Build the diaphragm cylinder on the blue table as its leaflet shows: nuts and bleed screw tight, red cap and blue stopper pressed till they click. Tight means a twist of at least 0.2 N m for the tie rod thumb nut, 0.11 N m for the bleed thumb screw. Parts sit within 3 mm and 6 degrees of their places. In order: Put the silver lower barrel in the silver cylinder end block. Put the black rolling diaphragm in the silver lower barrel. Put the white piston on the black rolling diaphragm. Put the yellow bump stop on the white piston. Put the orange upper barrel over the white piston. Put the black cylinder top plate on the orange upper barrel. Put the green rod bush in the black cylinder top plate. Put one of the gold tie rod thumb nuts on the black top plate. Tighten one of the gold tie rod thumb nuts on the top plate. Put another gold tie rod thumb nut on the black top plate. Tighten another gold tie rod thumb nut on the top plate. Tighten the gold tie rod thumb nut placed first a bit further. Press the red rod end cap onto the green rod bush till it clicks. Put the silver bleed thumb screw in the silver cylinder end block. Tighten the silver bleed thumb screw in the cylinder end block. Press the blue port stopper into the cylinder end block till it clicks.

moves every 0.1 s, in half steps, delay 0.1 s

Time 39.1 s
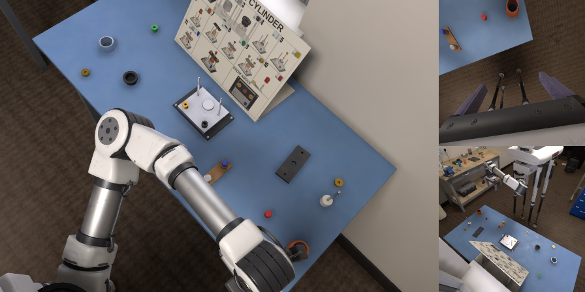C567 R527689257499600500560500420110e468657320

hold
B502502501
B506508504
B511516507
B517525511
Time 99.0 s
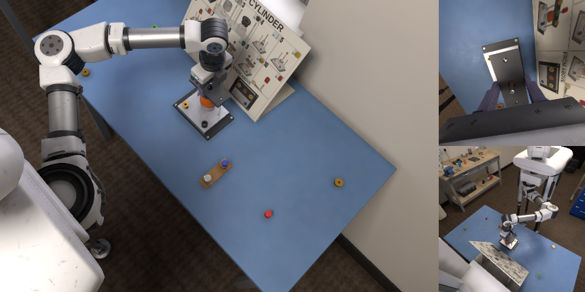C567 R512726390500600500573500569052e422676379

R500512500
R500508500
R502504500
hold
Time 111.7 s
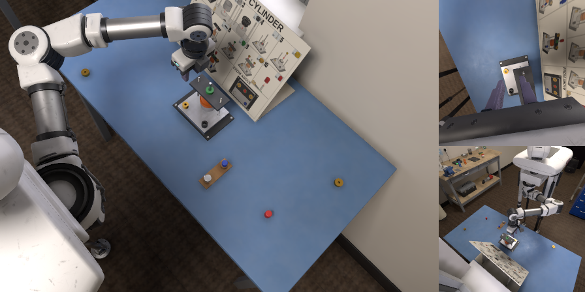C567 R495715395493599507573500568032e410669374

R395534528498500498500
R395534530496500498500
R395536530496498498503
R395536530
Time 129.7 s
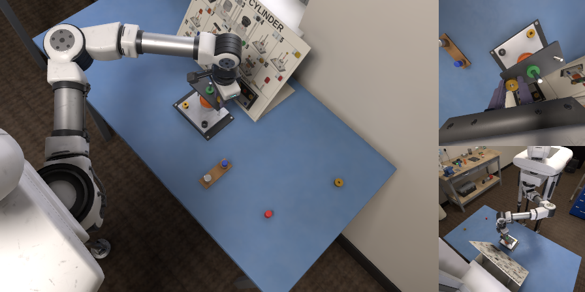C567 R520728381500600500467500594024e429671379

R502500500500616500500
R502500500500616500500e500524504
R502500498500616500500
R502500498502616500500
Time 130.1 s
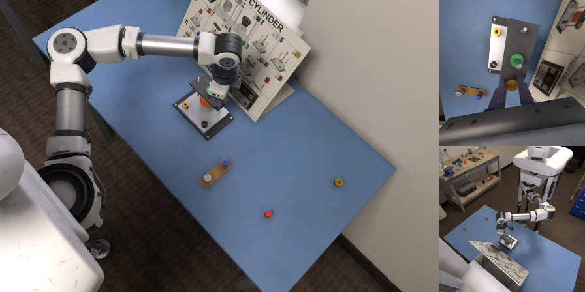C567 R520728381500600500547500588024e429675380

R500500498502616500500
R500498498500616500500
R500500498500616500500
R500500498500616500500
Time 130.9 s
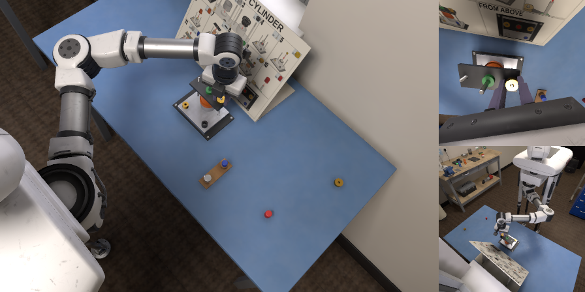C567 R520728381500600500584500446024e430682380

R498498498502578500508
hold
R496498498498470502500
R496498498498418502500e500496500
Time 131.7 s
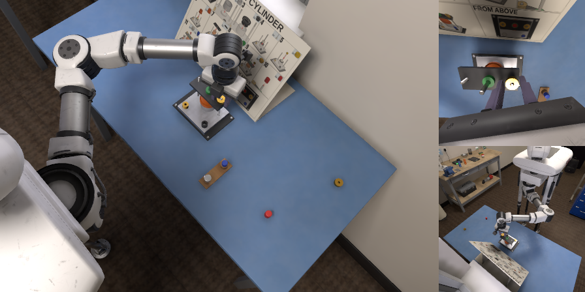C567 R520728381500600500590500457032e430682381

R500500502500384500500
R500500500500384500500
R500500500500384498500
R500500500498384498500
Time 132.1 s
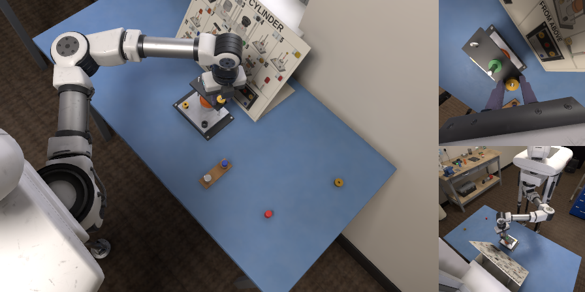C567 R520728381500600500593500537032e430678380

R500500500498384500500e500488498
R502500500498384500500
R502500498500384500500
R500500500500384500500
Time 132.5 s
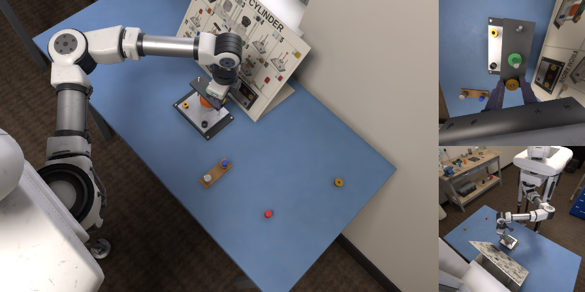C567 R520728381500600500536500593032e430675380

R500498500500384500500
R500500500498384500500
R500500500498384500500e498484496
R500500500500384500500
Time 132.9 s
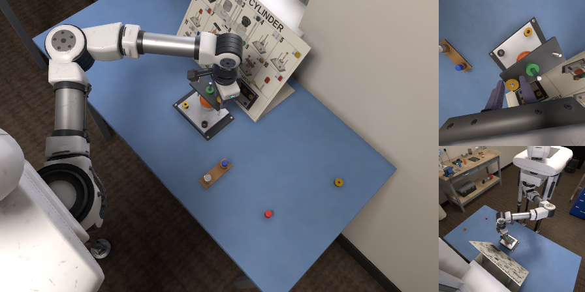C567 R520728381500600500455500589032e429671379

R500500500500384500500
R500500498500386500500
R500500500500386500500
R500500500500390500487
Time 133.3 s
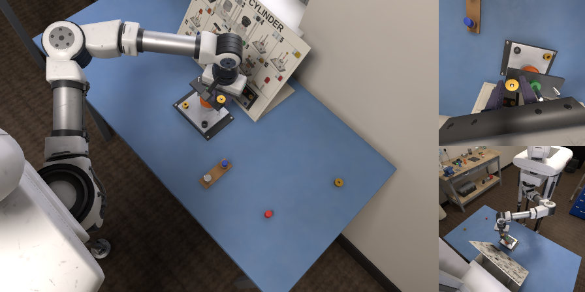C567 R520728381500600500404500528032e429666378

R500500500500422500500
Re498498500
R500500500500530500500
R500500500500582500500
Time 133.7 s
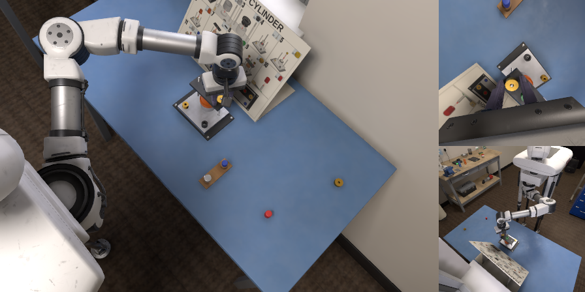C567 R520728381500600500403500474028e430662376

R500500500500610500500
R500500500500616500500
R500500500500616500500
R500500500502616500500
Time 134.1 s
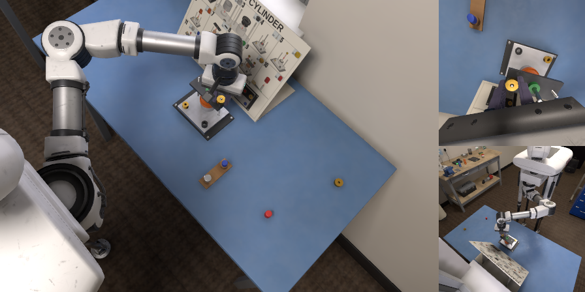C567 R520728381500600500408500540025e429667378

R500500500502616500500
R500500500500616500500
R500500500500616500500
R502500500500616500500
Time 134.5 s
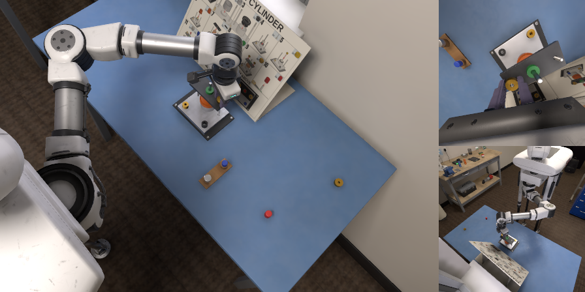C567 R520728381500600500467500594025e429672379

R502500500500616500500
R502500500502616500500
R500500500502616500500e500524504
R500500498500616500500
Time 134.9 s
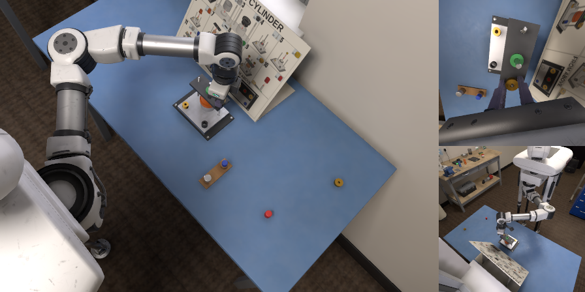C567 R520728381500600500547500588025e429675380

R500500498500616500500
R500500498500616500500
R500500498500616500500
R500500498500616500500
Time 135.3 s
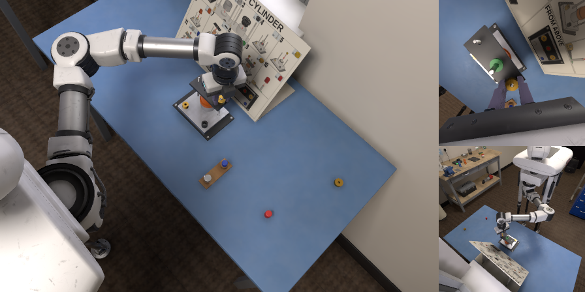C567 R520728381500600500597500525025e430679380

R498500498500616500500
R498500498500616500500
R498500498500616500500
R498500498502610500510
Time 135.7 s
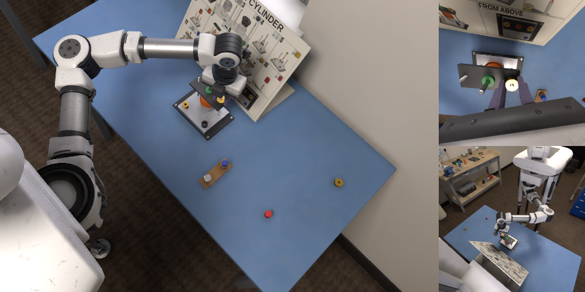C567 R520728381500600500584500446025e430682381

R498500498502578500507
R496500498500542502500
R498500500500516502500
hold
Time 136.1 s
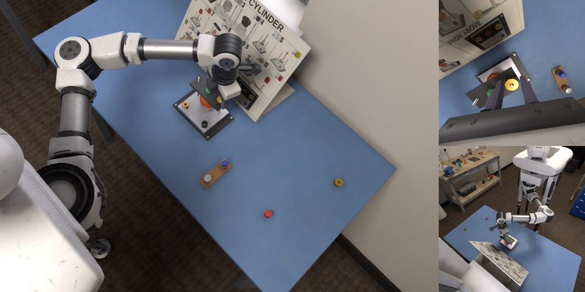C567 R520728381500600500542500409034e430683381

R500500500500500500500
hold
hold
hold
R500500500500454500500
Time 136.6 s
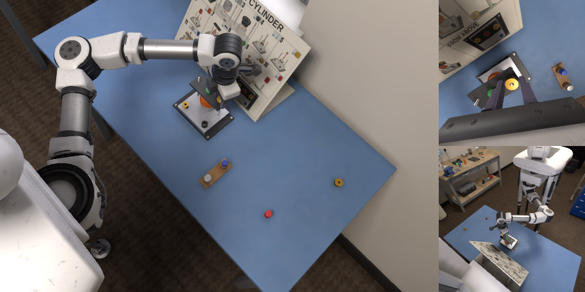C567 R520728381500600500540500408032e430683381

R500500500500408500500e502500500
R500500500498386500500
R500500500498384498500
R500500500500384500500
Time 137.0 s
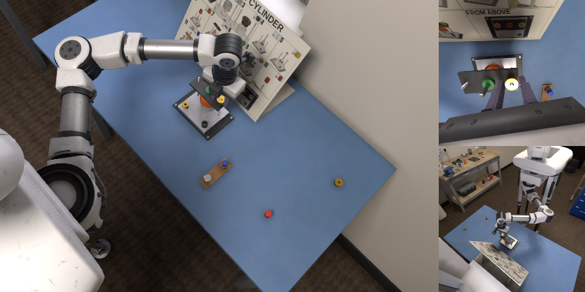C567 R520728381500600500585500448032e430683381

R500500500500384500500
R500500500498384500500
R500500500498384498500
R500500500500384500500
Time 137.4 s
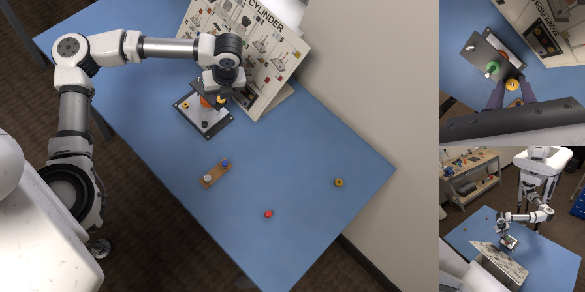C567 R520728381500600500596500528032e430680380

R500500500500384500500
R500500500498384500500
R500500500498384498500
R500500500500384500500
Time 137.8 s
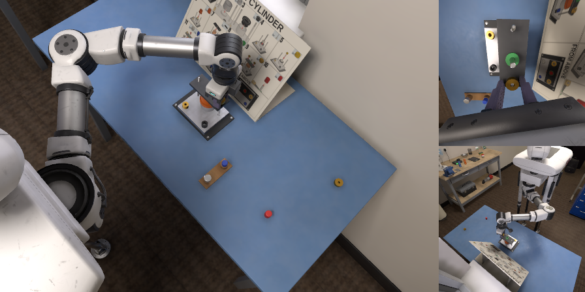C567 R520728381500600500545500589032e430676380

R500500500500386500500
R502500500500386500500e502488498
R500500500498384500500
R500500498498384500500
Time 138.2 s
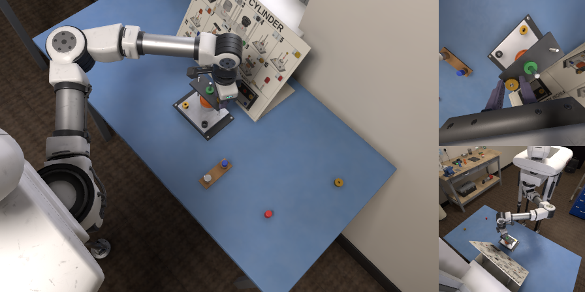C567 R520728381500600500465500594032e429673379

R500500500500384500500
R500500500500384500500
R500500500500384500500
R500500500500384500500
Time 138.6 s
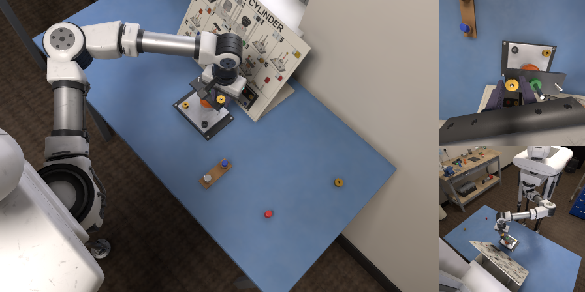C567 R520728381500600500407500538032e429668378

R500500498500390500488
R500500498500422500500
hold
R500500500500530500500
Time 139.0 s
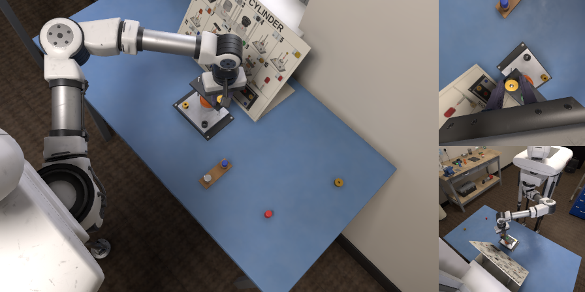C567 R520728381500600500403500474032e430663377

R500500500500584500500
R500500500500612500500
R500500500500616500500
R500500500500616500500
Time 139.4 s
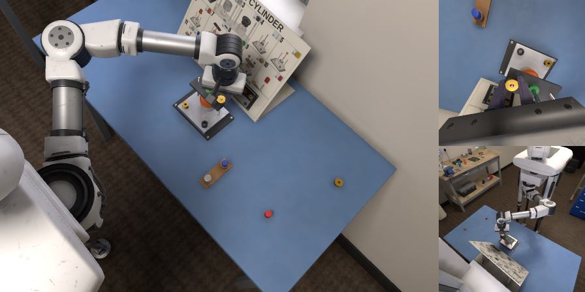C567 R520728381500600500405500531025e429666378

R500500500500616500500e500532508
R500500500500616500500
R500500500502616500500
R502500500502616500500
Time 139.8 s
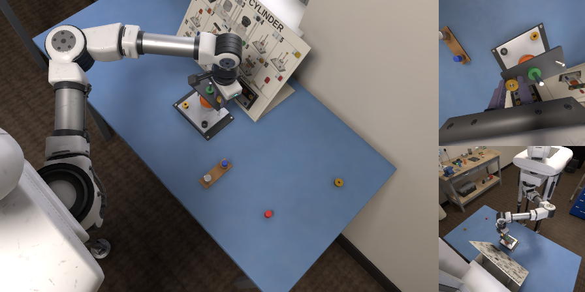C567 R520728381500600500458500591025e429672379

R502500500500616500500
R502500500500616500500
R500500500500616500500
R500500498500616500500
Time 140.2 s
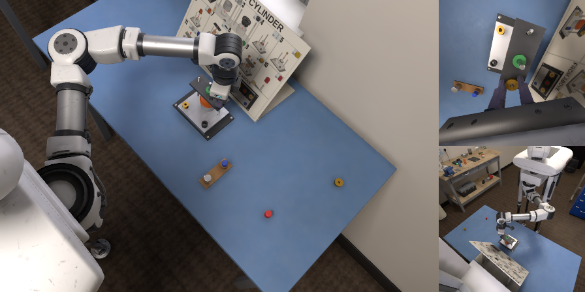C567 R520728381500600500538500592025e429675380

R500500498500616500500
R500500498500616500500
R500500498502616500500
R500500498502616500500
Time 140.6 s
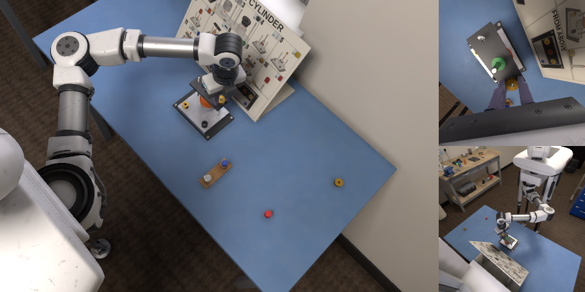C567 R520728381500600500594500535025e430679380

R500500498500616500500
R498500498500616500500e502520502
R498500498500616500500
R498500498500616500500
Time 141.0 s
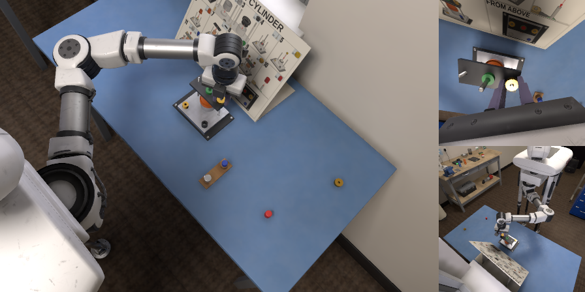C567 R520728381500600500589500455025e430682381

R498500498500610502510
R498500500502578502508
hold
R498500500500470500500
